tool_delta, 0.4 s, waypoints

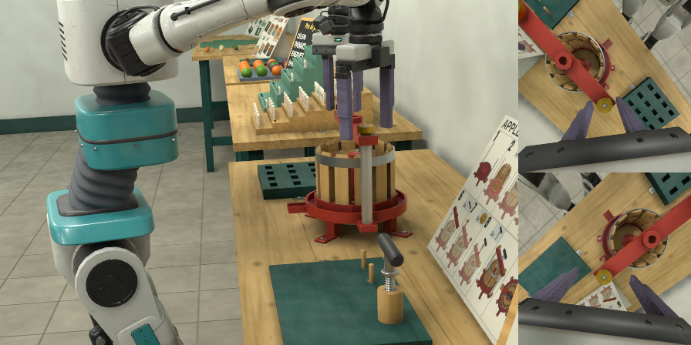R 196 307 1442, 0 100 0, 70 0 72, 120. L 178 307 1698, 0 100 0, -87 0 50, 55. Base. Camera 554, -1 26 97, 100 5 0

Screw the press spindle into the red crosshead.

R493493478500500498500 L494509476 B500500500
